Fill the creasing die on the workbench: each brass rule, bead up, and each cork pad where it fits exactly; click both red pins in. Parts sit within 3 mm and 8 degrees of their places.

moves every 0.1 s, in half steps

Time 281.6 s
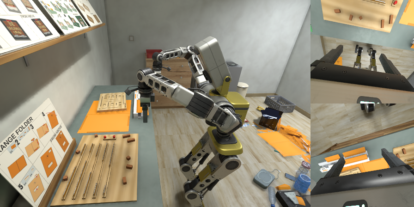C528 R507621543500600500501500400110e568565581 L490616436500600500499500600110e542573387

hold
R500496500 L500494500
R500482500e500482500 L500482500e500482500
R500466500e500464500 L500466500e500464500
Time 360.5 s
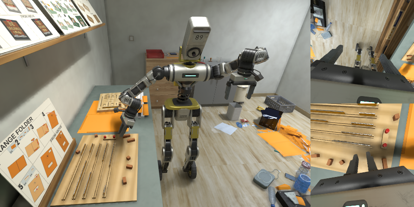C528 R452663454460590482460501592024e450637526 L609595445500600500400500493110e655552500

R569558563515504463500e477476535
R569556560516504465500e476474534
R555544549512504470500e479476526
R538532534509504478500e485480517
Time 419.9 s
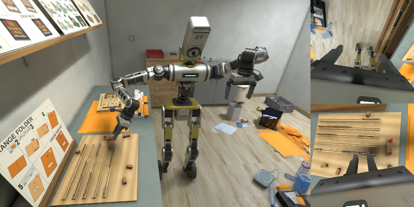C528 R443656444449584481465500594025e439608519 L609595445500600500400500493110e655551500

Re507534502
Re510540503
Re513542500
Re516544501
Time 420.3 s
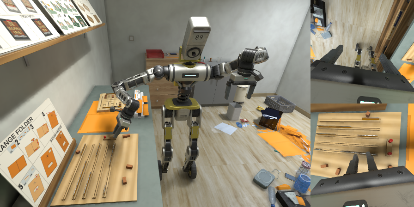C528 R443656444449584481465500594025e441616519 L609595445500600500400500493110e655551500

Re518548501
Re523552500
Re528556497
R502500499e532558496
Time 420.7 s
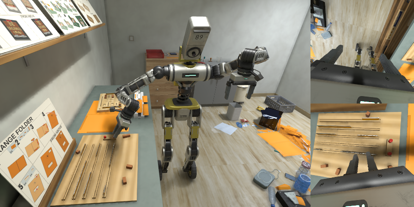C528 R443656444449584481465500594025e445627519 L609595445500600500400500493110e655551500

Re538558494
R500500500e542556493
Re535544493
hold
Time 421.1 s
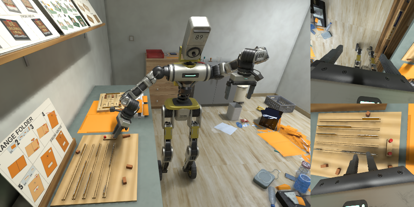C528 R443656444449584481465500594025e453638518 L609595445500600500400500493110e655551500

R500500500
hold
hold
R496512518504496495500e487494523
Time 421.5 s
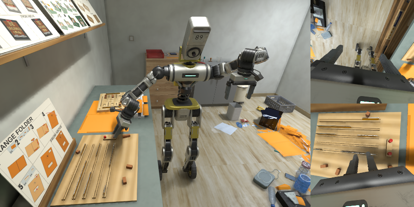C528 R443657444449584481465500594025e454638518 L609595445500600500400500493110e655552500

R492526539506490485500e468482550
R487544565512486476500e451468581
R484554585514482469500e457470598
R483558593517478467500e468470603
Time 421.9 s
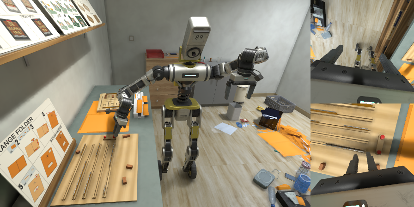C528 R440666459468593484454500589025e446633534 L609595445500600500400500494110e655552500

R485556589517478467500e485484592
R488546573513484475500
R489536551511490484500
R495522526507496492500
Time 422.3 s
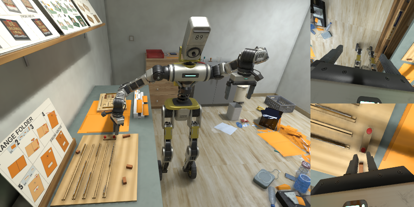C528 R438675473485598490445500583025e445632549 L609595445500600500400500493110e655552500

R499514508
hold
R500504500
hold
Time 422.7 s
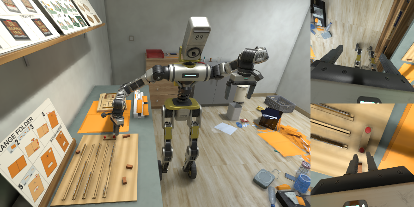C528 R438677473486598490445500584025e445633550 L609595445500600500400500493110e655552500

hold
hold
R488506494
R479512489500498500500
R484522489
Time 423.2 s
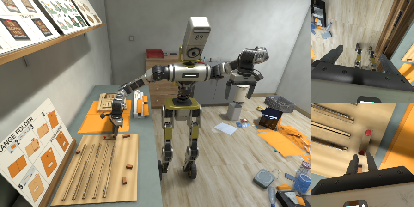C528 R436678472486598490445500583025e445633549 L609595445500600500400500493110e655552500

R495528496
R500522500
hold
R500502500
